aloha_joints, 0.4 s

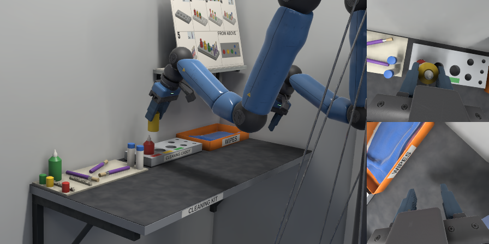R joints 13 -13 126 5 -89 23, 428 -274 97, 42 0 -91, -52 -82 -24, 50. L joints -7 15 106 -4 -94 8, 598 166 163, 45 2 -89, 4 -100 0, 36. Torso joints 687. Base. Camera -567 1476 517, 61 -77 -21, -78 -63 5
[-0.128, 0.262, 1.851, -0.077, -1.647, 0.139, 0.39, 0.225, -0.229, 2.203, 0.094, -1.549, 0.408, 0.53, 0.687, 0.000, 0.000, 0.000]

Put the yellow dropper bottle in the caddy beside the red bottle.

[-0.226, 0.256, 1.711, -0.117, -1.510, 0.239, 0.28, 0.223, -0.230, 2.204, 0.094, -1.549, 0.409, 0.53, 0.687, 0.000, 0.000, 0.000]
